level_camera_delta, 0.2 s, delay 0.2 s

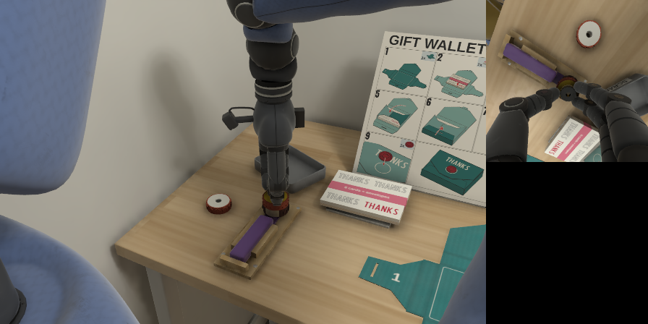R 32 483 677, 0 100 -1, 1 1 100, 23, tips 0 -24 176, 15 22 178, -15 20 178. Camera 553, -3 53 85, 100 6 0

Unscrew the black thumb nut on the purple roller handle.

R499499500500501500480t500518494i500487495m500489496
